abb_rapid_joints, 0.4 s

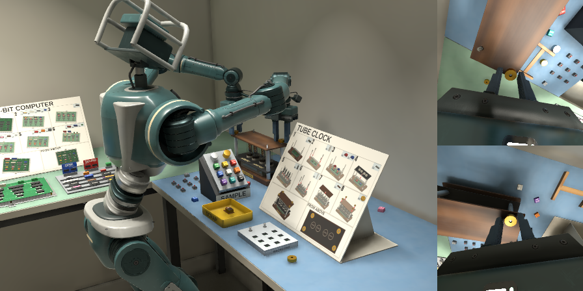R joints 99 -2 -97 52 -78 89 -151, 548 32 955, -1 1 -100, 42 -91 -1, 32. L joints 121 44 -125 98 111 -77 152, 477 240 955, 0 1 -100, -96 -29 0, 32. Torso joints 341. Base. Camera -531 -1579 1512, 44 85 -28, 88 -47 -5
T_ROB_R: MoveAbsJ [99.0,-1.8,-97.4,52.4,-77.7,89.4,-151.4], vmax, fine, tool0;
T_ROB_R: g_MoveTo 32.1;
T_ROB_L: MoveAbsJ [121.3,43.9,-124.5,98.2,110.5,-76.6,151.8], vmax, fine, tool0;
T_ROB_L: g_MoveTo 32.3;
Set_torso [340.7];
Set_base [0.0,0.0,0.0];

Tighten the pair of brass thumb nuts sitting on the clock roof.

T_ROB_R: MoveAbsJ [98.7,-1.8,-96.9,52.3,-78.4,89.8,-163.1], vmax, fine, tool0;
T_ROB_L: MoveAbsJ [121.8,43.7,-125.1,98.2,111.0,-76.4,162.9], vmax, fine, tool0;
Set_base [0.2,0.1,0.0];
